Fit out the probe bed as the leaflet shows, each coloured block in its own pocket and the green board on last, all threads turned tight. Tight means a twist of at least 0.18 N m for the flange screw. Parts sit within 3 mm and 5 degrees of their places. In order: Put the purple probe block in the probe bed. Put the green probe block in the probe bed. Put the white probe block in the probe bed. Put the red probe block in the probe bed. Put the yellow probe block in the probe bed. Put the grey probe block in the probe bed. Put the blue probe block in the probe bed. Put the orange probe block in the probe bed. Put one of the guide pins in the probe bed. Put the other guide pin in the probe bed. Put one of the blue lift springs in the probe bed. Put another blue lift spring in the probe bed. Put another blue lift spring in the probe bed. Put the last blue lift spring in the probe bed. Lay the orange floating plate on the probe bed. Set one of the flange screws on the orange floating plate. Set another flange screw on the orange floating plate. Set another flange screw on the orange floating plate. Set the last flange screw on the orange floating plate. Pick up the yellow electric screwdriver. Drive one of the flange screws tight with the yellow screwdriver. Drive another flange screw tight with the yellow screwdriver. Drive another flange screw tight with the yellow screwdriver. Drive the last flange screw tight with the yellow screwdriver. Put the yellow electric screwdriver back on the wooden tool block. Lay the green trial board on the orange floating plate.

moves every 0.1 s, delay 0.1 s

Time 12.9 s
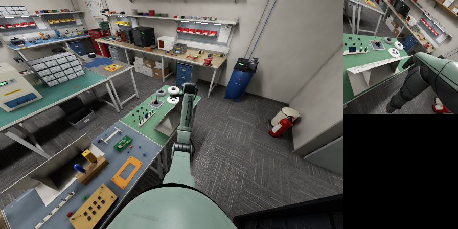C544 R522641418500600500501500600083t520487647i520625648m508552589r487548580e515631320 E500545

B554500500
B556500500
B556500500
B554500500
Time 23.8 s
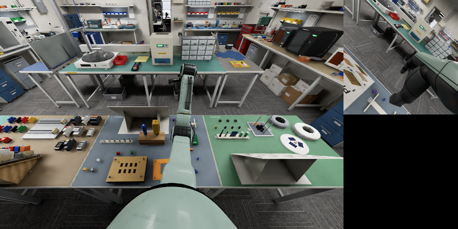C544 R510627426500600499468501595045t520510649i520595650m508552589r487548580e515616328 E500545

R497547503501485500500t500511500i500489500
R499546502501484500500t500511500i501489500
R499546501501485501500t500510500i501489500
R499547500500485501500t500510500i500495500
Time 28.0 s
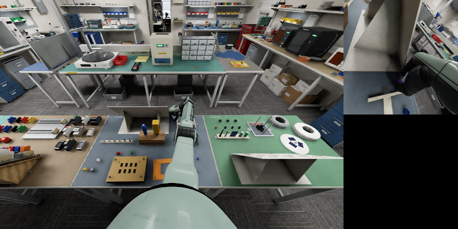C544 R506685425500600500419500558002t519541649i521572650m508552589r487549580e519614328 E500545

Rt500503499i500497499r500500499
R500499500t501507498i501494498m500500497r500500497
R500495500t501509497i502491497m500500496r500500496
R501489499
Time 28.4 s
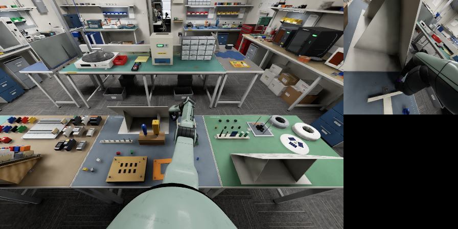C544 R506684425500600500419500558001t520542648i522571650m508552587r487549577e519614328 E500545

R503481499t501509497m500500496r500500497
R506474498i501491497m500500496r500500497
R515469497m500500496r500500497
R526468494m500500496r500501497
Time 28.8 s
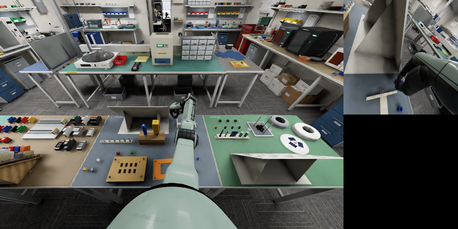C544 R510673424500600500419500558000t520542648i522570650m508552582r487549573e521617326 E500545

R539475491m500500496r500501497
R548485488
R546492481m500501497r500501497
R535497475
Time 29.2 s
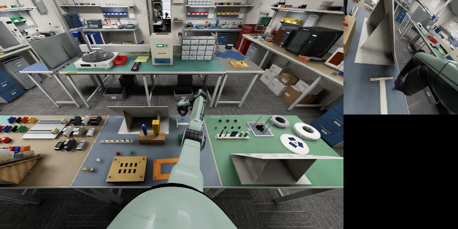C544 R528665419500600500419500558000t520542648i522570650m508553578r487550570e530617324 E500545

R507501473
R481501474m500501499r500501498
R467501476499499500500
R463501479
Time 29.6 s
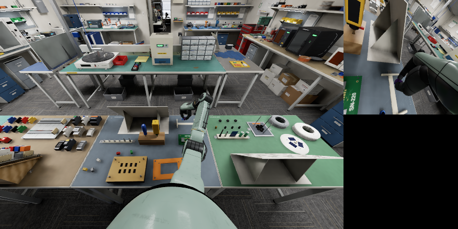C544 R525665407500600501419500558001t520542648i522570650m508554576r487551567e527630315 E500545

R464501482
R473501487
R483501492
R492501497
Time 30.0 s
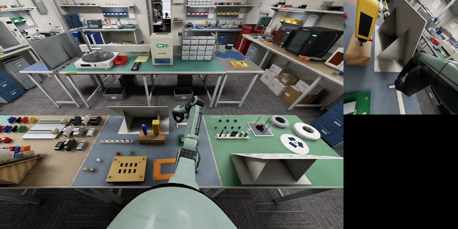C544 R513665401500600500418500558001t520542648i522570650m508554576r487551567e521637309 E500545

hold
R499500500
hold
B498500501
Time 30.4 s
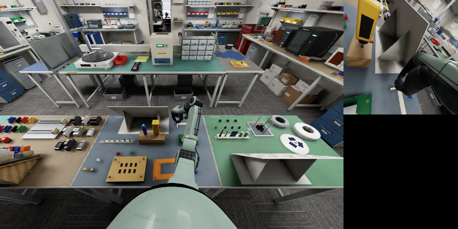C544 R512665401500600500418500558001t520542648i522570650m508554576r487551567e520637309 E500545

B490500501
B479500500
B474500500
B479500500
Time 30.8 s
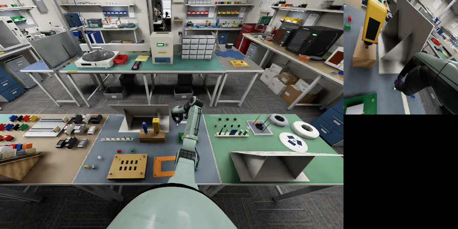C544 R512665401500600500418500558001t520542648i522570650m508554576r487551567e520637312 E500545

hold
hold
hold
hold
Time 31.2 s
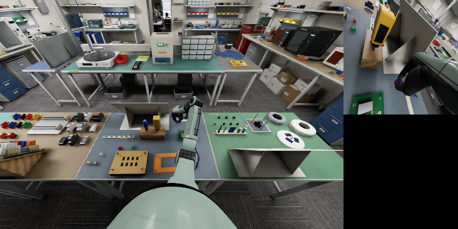C544 R512666400500600499418500558001t520542648i522570650m508554576r487551567e520637308 E500545

hold
hold
hold
hold
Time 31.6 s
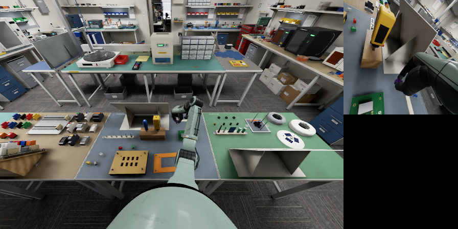C544 R512665401500600500418500558001t520542648i522570650m508554576r487551567e521637309 E500545

hold
hold
hold
R500501500
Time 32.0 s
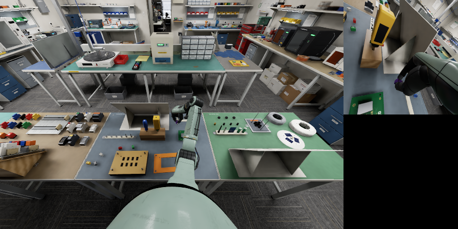C544 R512665401500600500418500558001t520542648i522570650m508554576r487551567e520637310 E500545

Re500497499
Re499494498
Re499492497
Re499491497
